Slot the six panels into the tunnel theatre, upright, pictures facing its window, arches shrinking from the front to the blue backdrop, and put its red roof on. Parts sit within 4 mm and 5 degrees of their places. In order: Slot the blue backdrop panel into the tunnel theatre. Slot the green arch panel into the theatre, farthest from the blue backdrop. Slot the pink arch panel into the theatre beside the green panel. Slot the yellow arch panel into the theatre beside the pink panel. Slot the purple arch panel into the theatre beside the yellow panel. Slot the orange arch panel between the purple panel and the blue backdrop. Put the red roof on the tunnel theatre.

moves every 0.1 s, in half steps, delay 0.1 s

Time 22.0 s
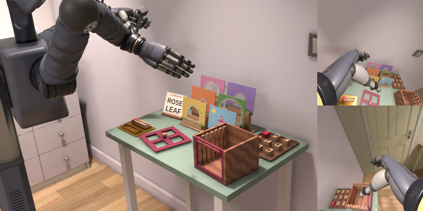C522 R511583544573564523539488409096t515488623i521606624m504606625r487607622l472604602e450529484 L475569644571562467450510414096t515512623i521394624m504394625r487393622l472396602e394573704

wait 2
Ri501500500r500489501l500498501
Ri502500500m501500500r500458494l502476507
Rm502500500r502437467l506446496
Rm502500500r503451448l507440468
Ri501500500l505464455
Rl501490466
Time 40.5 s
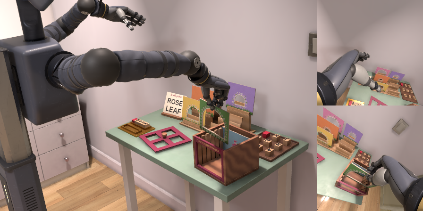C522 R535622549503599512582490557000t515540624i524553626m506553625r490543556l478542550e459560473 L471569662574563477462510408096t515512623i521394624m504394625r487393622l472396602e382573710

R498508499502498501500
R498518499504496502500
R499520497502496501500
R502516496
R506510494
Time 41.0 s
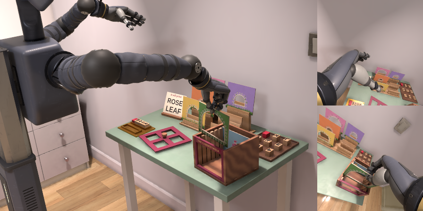C522 R535626549502599514581490558000t515540624i524553626m506553625r490543556l478542550e460561473 L471569662574563477462510408096t515512623i521394624m504394625r487393622l472396602e382573710

R508506490
R504512493
R497524501496500498500
R492544511491500495500
R489560517488500493500
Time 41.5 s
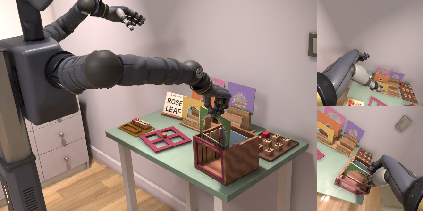C522 R536630548503599512581491558000t515540624i523553626m506553625r490543556l478542550e461562473 L471569662574563477462510408096t515512623i521394624m504394625r487393622l472396602e382573710

R491572516488500498500t500512495i499493497
R497578510489500503500
R501576503491500509500
R500570500492500510500
R502552501492500510500
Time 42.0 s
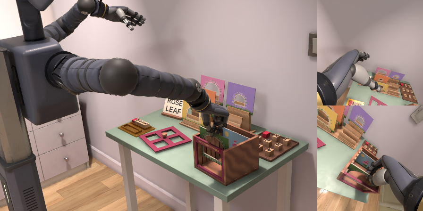C522 R534650550501600502581498559000t515539624i524553625m505552625r490543556l478542550e469568476 L471569662574563477462510408096t515512623i521394624m504394625r487393622l472396602e382573710

R502536501492500510500
R500520500
R500512500498500504500
hold
hold
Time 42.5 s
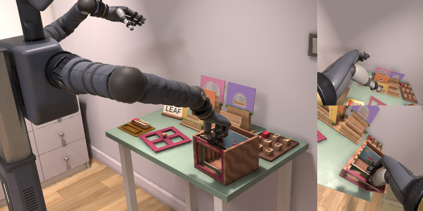C522 R534657550495600498580505559000t515539624i524553625m505552625r490543556l478542550e474574478 L471569662574563477462510408096t515512623i521394624m504394625r487393622l472396602e382573710

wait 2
R500498500t500511496i498495498m500496498
R502494501t500504499i499498499m500499499
R502486501t500499500i500501500m500501500
R499474502t500498500i501502500m500502500
R499454506t500497500i501503500m500503500
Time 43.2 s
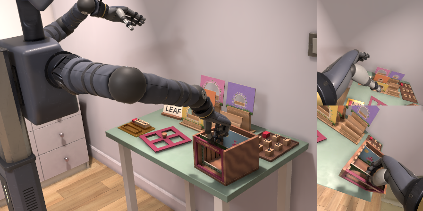C522 R535656550495600498580506559000t514538624i524553625m506553625r490543556l478542550e474574478 L471569662574563477462510408096t515512623i521394624m504394625r487393622l472396602e382574710

R501438514t500496500i500504500m500504500
R504438543501500498500t500496500i500505500m500505500r500498504l500498504
R509444576t501498500i499504500m500504500l500499503
R512458595501498498500r500498506l501498505
R513468601501498498500m501502500l501499503
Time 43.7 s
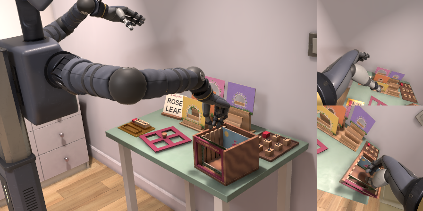C522 R535642559496600498581504559011t515533624i524559625m506559625r490541559l478540553e475577479 L470569662575562477463510408096t515512623i521394624m504394625r487393622l472396602e382573710

R512474603501498498500i500501500r500500504e562588566
R510476602502498496500r500500502l500500502e558580577
R509478603r500500502
R509484603502500496500r500500502l500500502
R511486604502498496500
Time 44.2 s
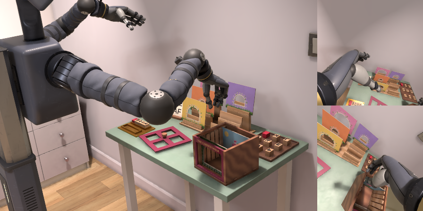C522 R539635586497600499580502561013t515533624i524561625m507561625r490541564l478539557e491600498 L471569662575563477463510408096t515512623i521394624m504394625r487393622l472396602e382573710

R511488604502498496500l500500502
R511488604502498496500
R511488604503498495500
R511490604l501500500
R510492606502498496500
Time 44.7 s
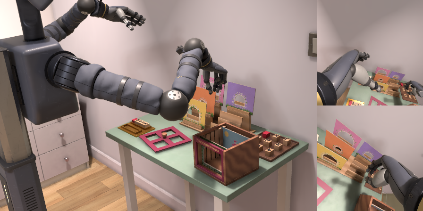C522 R543631614500600501579499562013t515533624i524561625m507561625r490541566l478539560e502609525 L471569662575563477463510408096t515512623i521394624m504394625r487393622l472396602e382573710

R510494606502498496500
R511496604503500495500
R512496603503500495500
R509498603
R511502604504498497500
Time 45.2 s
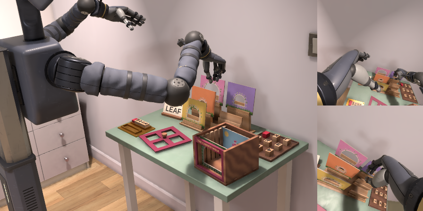C522 R547630642503600502578496563013t515533624i524561625m507561625r490541566l479539559e504607552 L471569662575563477463510408096t515512623i521394624m504394625r487393622l472396602e382573710

R512506603
R512508591502500496500
R508512577502500496500
R507516554
R507516529e489488528
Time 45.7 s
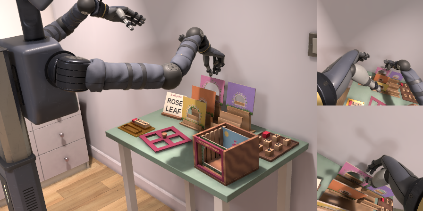C522 R550632669505600504577494563013t515533624i524561625m507561625r490541566l479539559e498601580 L471569662575563477463510408096t515512623i521394624m504394625r487393622l472396602e382573710

R506510510
hold
hold
hold
R496514498
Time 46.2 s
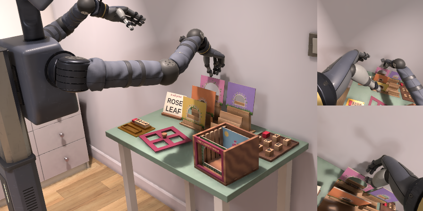C522 R551633672505600504577494563013t515533624i524561625m507561625r490541566l479539559e497600581 L471569662574563477462510408096t515512623i521394624m504394625r487393622l472396602e382573710

R494528494t500504500i500497500m500497500
R494528494t500505500i500496500m500496500
R496520495i500496500m500496500
Rt500504500i500496500m500496500
R496502498t500504500i500496500m500496500
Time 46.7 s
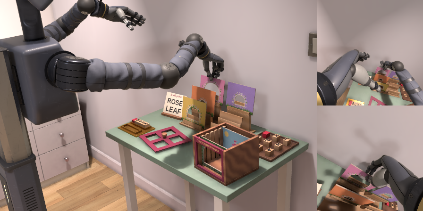C522 R549638671505600504577493563005t515537624i524557625m507557625r490541566l479539559e497603579 L471569662574563477462510408096t515512623i521394624m504394625r487393622l472396602e382573710

Rt500504500i500495500m500496500
Rt500501500m499500500
Rt500506498i499498499m499498499
R501498498t501512496i499496498m499496498r500500497l500500497
R502486501t501515494i498495497m500494497
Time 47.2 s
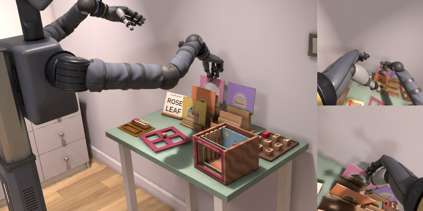C522 R549639671505600504577493563000t515539625i524554626m506555625r490541566l479539559e498603579 L471569662575562477462510408096t515512623i521394624m504394625r487393622l472396602e382573710

R504466505i498494497r500500497
R507436508t501514495i498492497m500493497r500500497l501501498
R511412508l501501498
R514398508503500499500r500500497l501501498
R512394507l500500498
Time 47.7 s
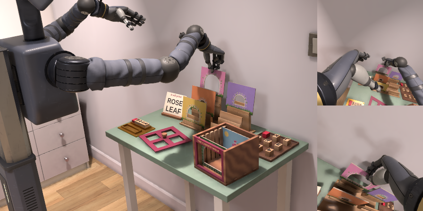C522 R551627672505600504577493563000t515541624i523554625m506554625r490541561l479540555e498596582 L471569662574563477462510408096t515512623i521394624m504394625r487393622l472396602e382573710

R513392498i499493498r500501497l500500498
R511394483503502499500
R508410456r499501498l500501498
R504428429
R500456409502502501500
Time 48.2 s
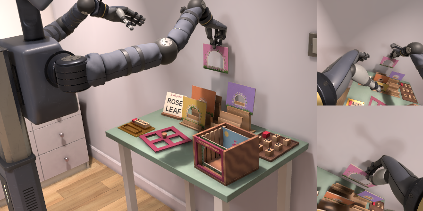C522 R554600669506600507578492562000t515540624i524553626m507554625r490542557l479541552e498581582 L471569662575562477462510408096t515512623i521394624m504394625r487393622l472396602e382573710

R495480397t502515494r500501499l500501499
R492500390502502501500
R489508391503502499500
R488518393504502500500
R488522393504502502500
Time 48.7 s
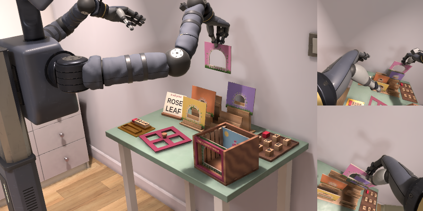C522 R552594642507599509579489561000t515540624i524553626m507554625r490542556l478542551e507586556 L471569662574563477462510408096t515512623i521394624m504394625r487393622l472396602e382573710

R488526393502502501500
R487528395502502501500
R487530395502502501500
R487530395504502502500
R486532397
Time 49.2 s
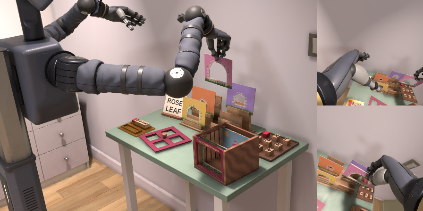C522 R548600614507599511580487559000t515540624i524553626m507554625r490542556l478542551e505593526 L471569662574563477462510408096t515512623i521394624m504394625r487393622l472396602e382573710

R486532397502502501500
R486532397502502501500
R486532397502502501500
R488532397502502501500
R487534399502502501500
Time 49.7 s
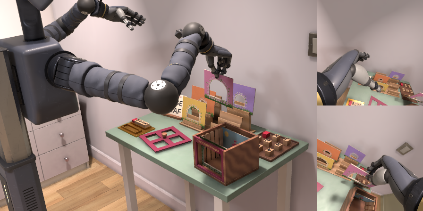C522 R544609587507599514581486557000t515540624i524553626m507554625r490542556l478542551e491591496 L471569662574563477462510408096t515512623i521394624m504394625r487393622l472396602e382573710

R487534399502502501500
R487534399
R488532409502500501500
R490530422
R493526446
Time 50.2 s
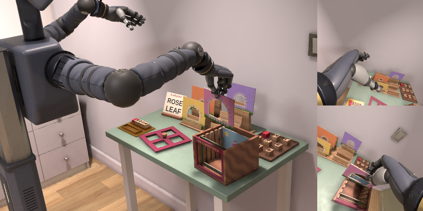C522 R540619559507599515582485556000t515540624i524553626m507554625r490542556l478542551e466571474 L471569662575562477462510408096t515512623i521394624m504394625r487393622l472396602e382573710

R497520469
R500512488
R499504497500502500500
hold
hold
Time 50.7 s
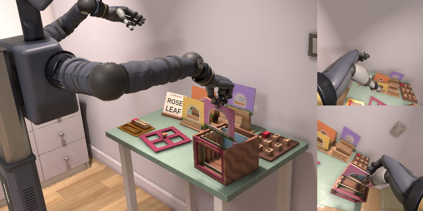C522 R540623553507598516582485555000t515540624i524553626m507554625r490542556l478542551e463569472 L471569662574563477462510408096t515512623i521394624m504394625r487393622l472396602e382573710

R499508497499502502500
R497516496500502504500
R497518496500502504500t503514495i498493497r500501500
R502514496
R507510492
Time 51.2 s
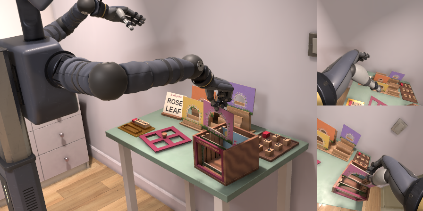C522 R539625552505599515583487554000t515540624i524553626m507554625r490543556l478542551e463569473 L471569662574563477462510408096t515512623i521394624m504394625r487393622l472396602e382573710

R508506490
R504512493498500499500
R497524501496500498500
R492542511493500496500
R489560517488500493500
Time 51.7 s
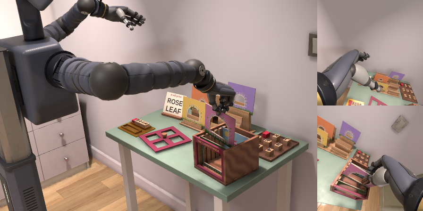C522 R540629551506599514583487554000t516540624i524553625m507554625r490543556l478542551e464569473 L471569662575562477462510408096t515512623i521394624m504394625r487393622l472396602e382573710

R490574515489500496500
R495580509491500500500
R500576504494500503500
R502570501494500506500
R500552500496500507500
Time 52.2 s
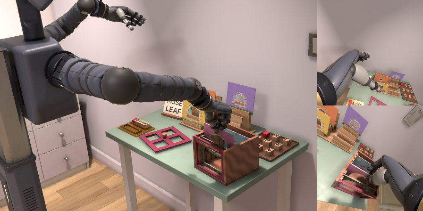C522 R539648553507600506583491555000t516540624i524553625m507554625r490543556l478542551e470574476 L471569662574563477462510408096t515512623i521394624m504394625r487393622l472396602e382573710

R500536500496500507500
R500520500
R500512500
hold
hold
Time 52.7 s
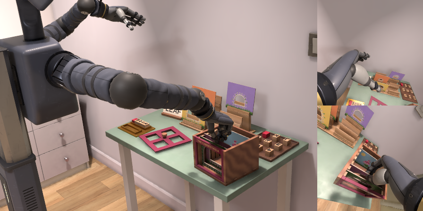C522 R539657553503600503583496556000t516540624i523553625m507554625r490543556l478542551e474578478 L471569662574563477462510408096t515512623i521394624m504394625r487393622l472396602e382573710

hold
Rt501507498i499496499m500497499
R502494501t501500500i500499500m500499500
R502486501t500499500i500502500m500502500
R501474503t500498500i500503500m500503500
R499454506t500497500i500504500m500504500
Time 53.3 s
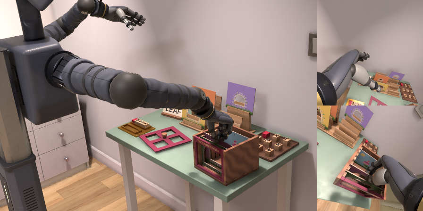C522 R539655553503600503583496555002t516538625i524555626m507555625r490543556l478542551e474578478 L471569662574563477462510408096t515512623i521394624m504394625r487393622l472396602e382573710

R499438515499500502500t500495500i500506500m500505500r500499502l500499501
R493448546r500500504l501497503
R489468583499498502500r500499504l500499504
R489484603499496502500l500499503
R490492606496496503500r500497504l500501504
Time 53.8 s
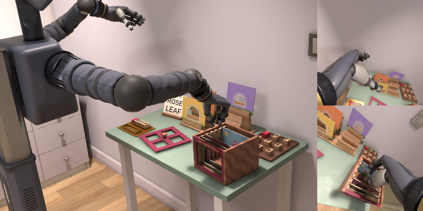C522 R537644566501600503583497556013t516533625i524561626m507560625r490542560l478540554e477581480 L470569662575562477463510408096t515512623i521394624m504394625r487393622l472396602e382573710

R488498605496498503500r500498504
R486498604496498503500t499500500r500499504l500500502e560558578
R486500604498496504500l500500501e554550584
R488500605498496504500r500500502l500499501
R486504604496496503500
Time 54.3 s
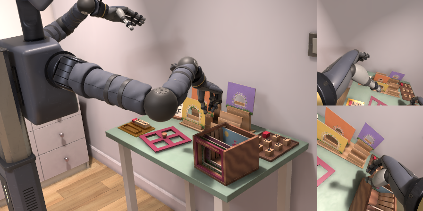C522 R534643593498600500581502559013t515533625i524561626m507561625r490540565l478540558e493597499 L471569662575563477463510408096t515512623i521394624m504394625r487393622l472396602e382573710

R486504604496496503500
R486504604496496503500l501500501
R488504605498496504500
R486506604498496504500l501499501
R487508602497496501500
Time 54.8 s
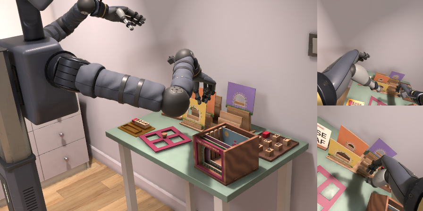C522 R531645621495600496579506562013t515533625i524561626m507561625r490540566l479540559e502607526 L471569662575563477463510408096t515512623i521394624m504394625r487393622l472396602e382573710

R487510602497496501500
R486512600499498502500
R487514591
R488516576500498500500
R493518551
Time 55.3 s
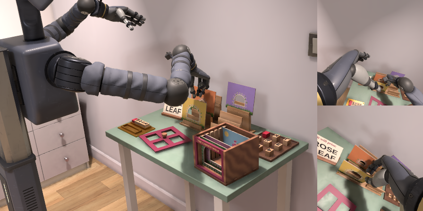C522 R528648647493600494577509563013t515533625i524561626m507561625r490540566l479539560e503609553 L471569662575563477463510408096t515512623i521394624m504394625r487393622l472396602e382573710

R496518528
R497510510
hold
R500500500
R500500500
